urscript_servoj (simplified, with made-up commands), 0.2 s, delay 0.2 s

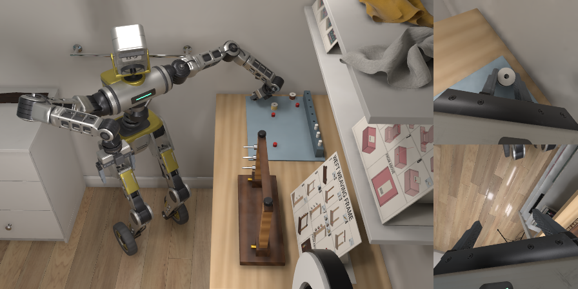R joints -24 129 35 112 -55 81 -140, 376 -275 272, 0 0 -100, 0 100 0, 110. L joints 57 94 -96 65 -89 94 155, 100 666 28, -67 -5 -74, -8 100 1, 32. Torso joints 386. Base. Camera 1466 -664 1437, -58 45 -68, 62 79 0
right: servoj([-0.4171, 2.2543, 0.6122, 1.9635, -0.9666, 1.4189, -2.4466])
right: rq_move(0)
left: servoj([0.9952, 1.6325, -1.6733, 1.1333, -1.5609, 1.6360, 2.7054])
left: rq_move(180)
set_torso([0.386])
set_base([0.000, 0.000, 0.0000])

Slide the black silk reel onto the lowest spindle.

left: servoj([1.0122, 1.6639, -1.6386, 1.1615, -1.5806, 1.6804, 2.7045])
left: rq_move(203)
